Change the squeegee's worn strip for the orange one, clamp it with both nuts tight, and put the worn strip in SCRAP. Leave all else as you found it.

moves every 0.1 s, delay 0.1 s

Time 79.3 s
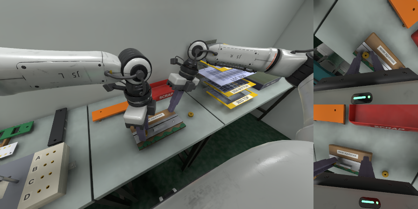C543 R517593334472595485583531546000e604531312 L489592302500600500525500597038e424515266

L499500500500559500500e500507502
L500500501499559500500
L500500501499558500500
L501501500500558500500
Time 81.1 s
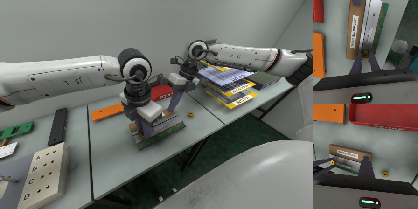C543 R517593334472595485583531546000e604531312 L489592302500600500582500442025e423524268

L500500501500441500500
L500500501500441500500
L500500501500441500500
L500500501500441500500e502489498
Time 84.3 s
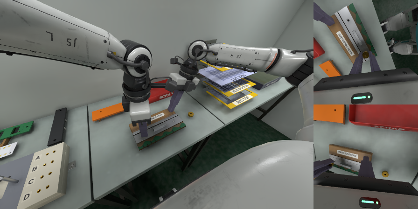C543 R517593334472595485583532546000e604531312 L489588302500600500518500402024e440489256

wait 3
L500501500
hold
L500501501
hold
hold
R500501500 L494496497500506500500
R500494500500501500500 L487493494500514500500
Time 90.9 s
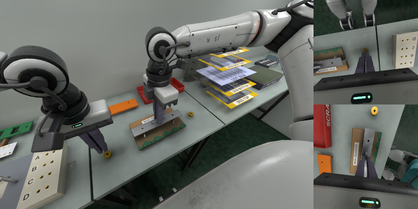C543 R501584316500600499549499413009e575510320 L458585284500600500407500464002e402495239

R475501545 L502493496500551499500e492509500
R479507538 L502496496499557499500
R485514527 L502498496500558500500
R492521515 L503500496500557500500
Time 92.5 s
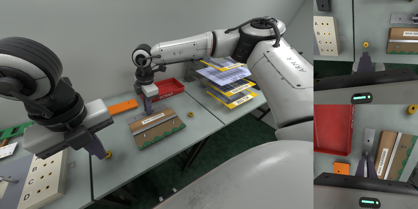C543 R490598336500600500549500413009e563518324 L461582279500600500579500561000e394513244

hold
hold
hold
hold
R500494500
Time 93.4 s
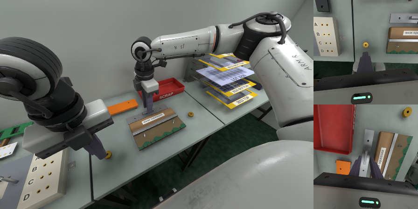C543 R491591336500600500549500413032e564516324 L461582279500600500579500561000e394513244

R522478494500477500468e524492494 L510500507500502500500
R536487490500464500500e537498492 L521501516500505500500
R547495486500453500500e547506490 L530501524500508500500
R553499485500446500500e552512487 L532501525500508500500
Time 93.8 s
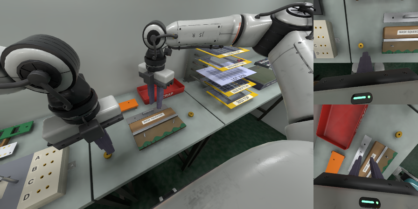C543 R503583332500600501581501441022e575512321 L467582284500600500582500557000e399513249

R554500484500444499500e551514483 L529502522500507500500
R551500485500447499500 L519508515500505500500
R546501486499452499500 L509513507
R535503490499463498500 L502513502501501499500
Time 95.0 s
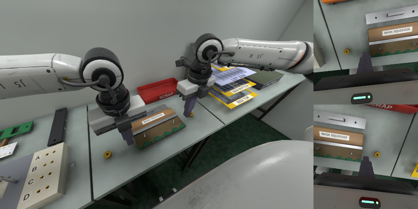C543 R534589323500600500587500549000e608526308 L478589292500600500587500549000e410517259

hold
R500500500
R499504500 L501504500
R499508500 L502508501
R499513500 L501513501
R500516500 L500516500
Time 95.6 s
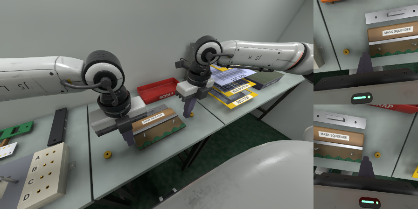C543 R534591323500600500587500549000e608527308 L478591292500600500587500549000e411518260

R500514500 L500515499
R500510499 L500511500
R499507499e497498501 L501506501
R497503498 L503503502
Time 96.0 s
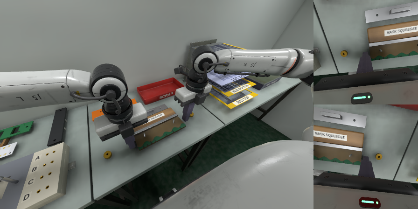C543 R534596323500600500587500549000e608528308 L478597292500600500587500549000e411520261

R495500498500499500500 L505501502
R495500497 L505500503
R496500498 L504500503
R497500498 L503500502
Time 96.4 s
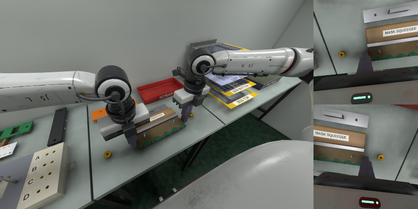C543 R532597322500600500587500549000e606527309 L480597293500600500587500549000e412521262

hold
hold
R497498498499500501500 L503498501
R497495498 L503495501
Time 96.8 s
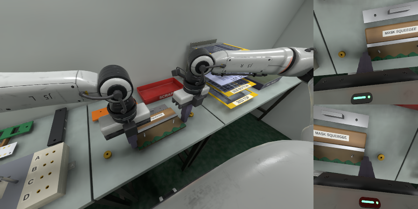C543 R532597322501600501587499549000e606527310 L480597293499600499587501549000e413521262

R497490499 L503489502501500499500
R498486499 L503485502e502489498
R498483498 L504483502
R497483499 L503483502
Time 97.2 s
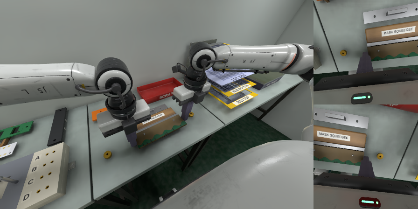C543 R532592322501600501587499549000e606525309 L480592293499600499587502549000e413517262

R495487502 L501486504
R493492505 L499490509
R489496513 L495495517
R485498520 L491498524
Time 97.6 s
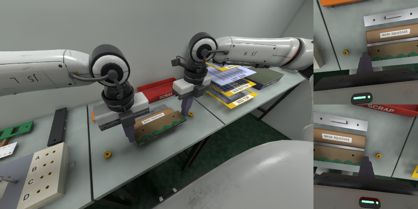C543 R531588324501600501587499549000e605524310 L479588295499600499587502549000e413516261

R483501523 L489501527
R484504522 L490503525
R488508516e488498507 L494507518
R493511508 L498511511
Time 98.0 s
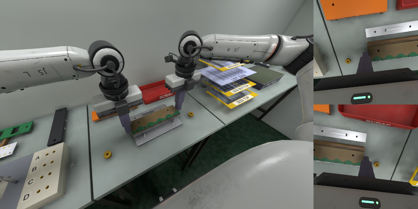C543 R525589334501600500587499549000e598523314 L473589305499600499587502549000e413518262

R495509503 L501509506
R497506500 L503505503
L503502502
hold
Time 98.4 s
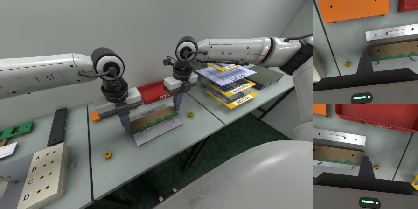C543 R525593336501600500587499549000e596524315 L472593307499600499587501549000e413521262

hold
R501501500 L500500499
R504500502 L497499497
R505500502 L495493497
R504497502 L495486500500498500500
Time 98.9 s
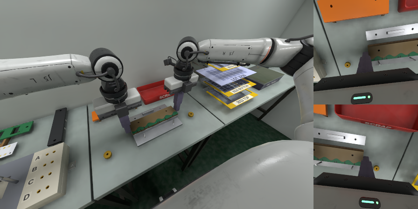C543 R526593336500600500587500549000e598524315 L471593306500600500587500549000e411520261

R501489501500501500500 L494481506500491500500
R498481499500504500500 L491479513500482500540
R492476495500513500500 L485484523500469500540
R485475492500524500540 L479492533500457500540
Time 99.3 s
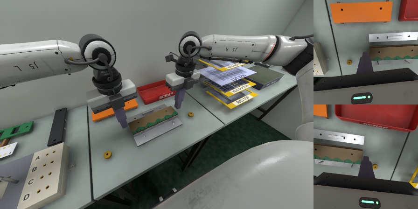C543 R526588336500600500588500547000e598523314 L469585309500600500580500560000e412517260

R477482488500537500540e481484506 L476498539500449500540
R470490484500548500540e475481507 L474500541500446501540
R467496482500554500540e472483508 L474501541501447501540
R466499482500556500540e471484507 L476501539501450501534
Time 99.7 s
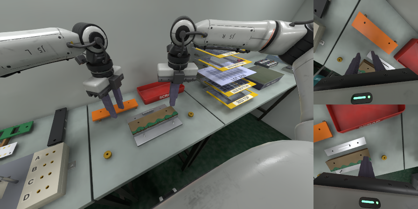C543 R515580330500600501599500486001e587514318 L457583327500600499509501600061e419517264

R468501482499553501540 L481501532501460501500
R471501484499547501540 L486503523501471501500
R478501487500536501527 L492509513501483501500
R485504492500525500500 L497514506501493500500
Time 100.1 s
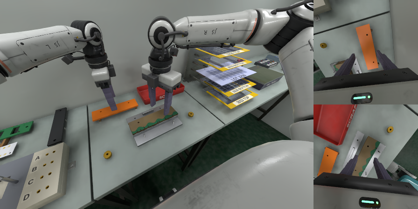C543 R501580323500600500563500423080e575509320 L450584339500600499456501590085e427521268

R493509496500514500500 L499512502501498500500
R497514499 L500509501
R500512500e500502501 L500505500
R500507500
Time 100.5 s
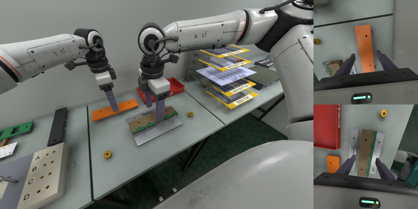C543 R499585321501600500549500413080e573510320 L449589340500600500453500588085e426522268

R500503499
hold
hold
hold
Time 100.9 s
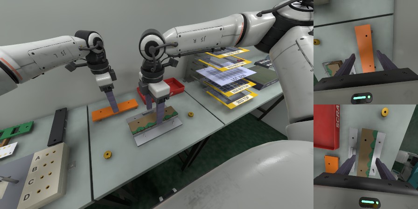C543 R499586321500600500549500413080e573510320 L449589340500600500453500588085e426523268

R500504500 L500504501
R500509500 L500509502
R501513500 L500514501501501500500
R500514500 L500515500
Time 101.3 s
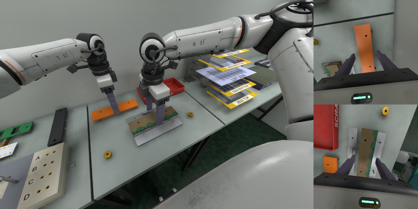C543 R499589321500600500549500413080e573511321 L449592340500600500453500588085e426524269

R500510500 L499512500500500500500
R500506500 L500507501
R500503500
hold
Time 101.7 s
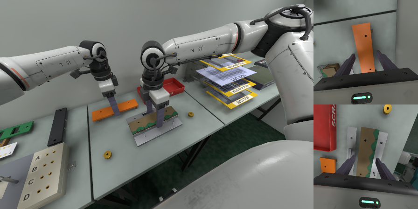C543 R499593321500600500549500413080e573513321 L449596340500600500454500589085e425526269

hold
R500500500500500500474 L500500500500500500469
hold
hold
hold
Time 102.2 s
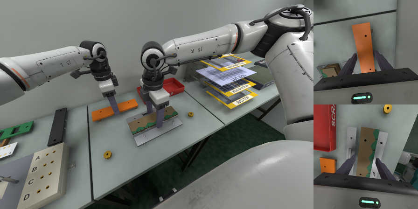C543 R499593321500600500549500413072e573513322 L449596340500600500454500589060e425526269

hold
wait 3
R500495500
R501489501
R506482504 L500499500
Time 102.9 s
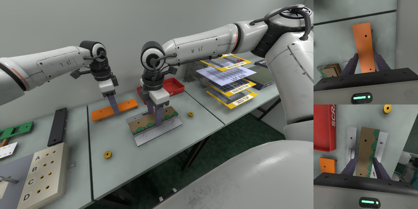C543 R499592321500600500549500413059e573512321 L449596340500600500454500589060e425526269

R513479508 L500496500
R521484515 L500488499
R527491522500501500500e525502493 L501480499
R528497529e524504493 L504474494
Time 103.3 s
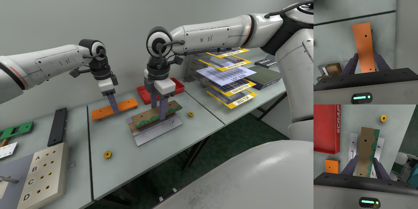C543 R506584326500600500549500413059e582512319 L449593340500600500454500589060e425524268

R526499535e518506495 L508472486
R521500540 L515478474e485477489
R515500543500501500500 L523487464
R506500546 L529494457499499500500
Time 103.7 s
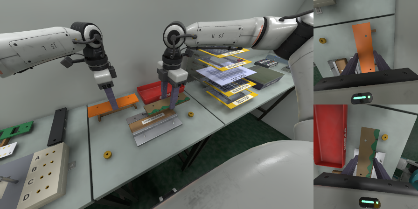C543 R516584342500600499548500412059e587515318 L454583332499600501454499589060e419515264

R499500549 L534498455
R492499551501501499500 L536500458
R486499552 L537500463
R482500548 L538500471
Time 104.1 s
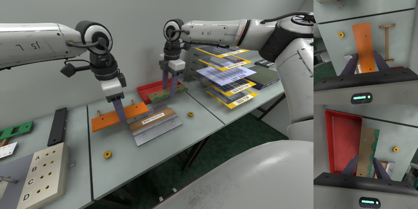C543 R516584361500600498547499412059e579516321 L467582315499600501453499588060e416510261

R482501540 L538500477
R485505529 L538500483500499500500
R489509518 L538500489
R494509509 L539500496
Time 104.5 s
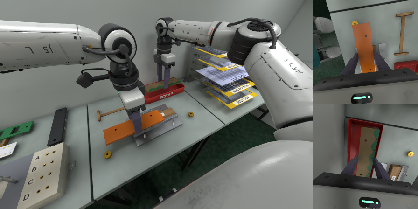C543 R509585378500600499547499412059e561520325 L484582305499600500452499588060e423508262

R497506503 L538500501
R499503500 L534500505
L528500508500499499500
L520501508
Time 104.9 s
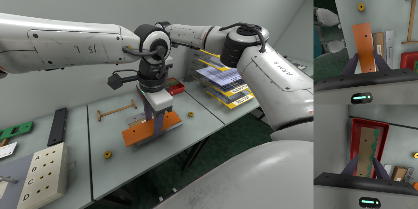C543 R507588380500600500547500412059e558521325 L501582305499600500452500588060e439509267

L513504506
L506509504e508502502
L502513502
L500511501
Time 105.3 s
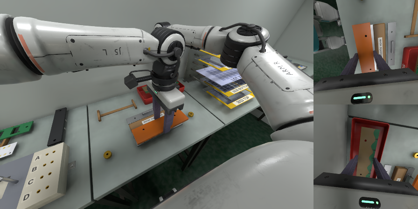C543 R507588380500600500547500412059e558521325 L506584308500600500451500587060e443510268

L500507499
hold
hold
hold
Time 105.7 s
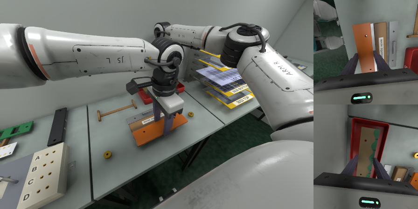C543 R507588380500600500547500412059e558521325 L506588308500600500451500587060e443511269

R500500500 L499501500
R500502500 L499502500500501500500
R500504501 L500504500
R501505501501501500500 L500505500
R500505500 L500505500
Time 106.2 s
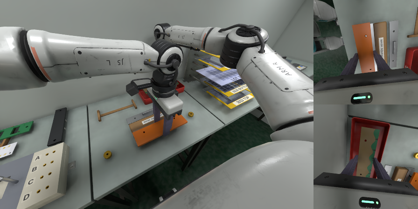C543 R507590380500600500546500411059e559522325 L506590308500600500452500588060e442512269

R500505500 L500505500
R500505500 L500505500
R500505500 L500505500
R500504499 L500504499
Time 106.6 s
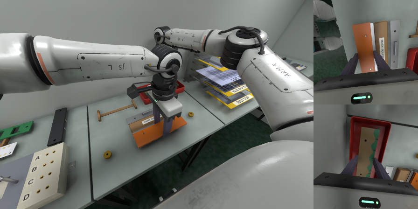C543 R507592381500600500546500411059e559523326 L506592308500600500452500588060e442513269

R500504499 L500504500
R500505500
R500505500 L500501500
R500505500e499499500
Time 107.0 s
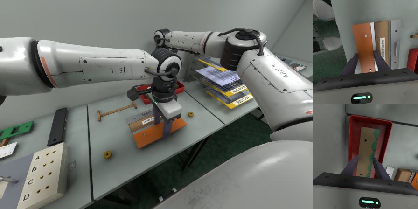C543 R507594380500600500546500411059e559524326 L506593308500600500452500588060e442514270

R500505500
R499504500 L500499500
R500505500
R500505500
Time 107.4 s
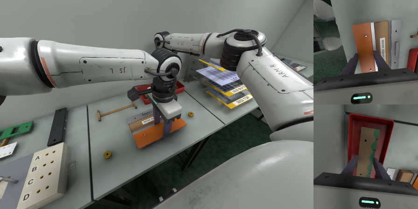C543 R507596380500600500546500411059e559524326 L506593308500600500452500588060e442514270

R500505500
R500504500
R500503500
R500503500500500500513 L500500500500500500510
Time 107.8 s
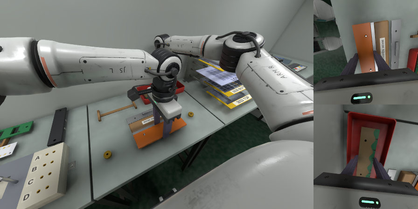C543 R507599380500600500546500411059e559525326 L506593308500600500452500588060e442514270

L500500500500500500509
hold
hold
hold
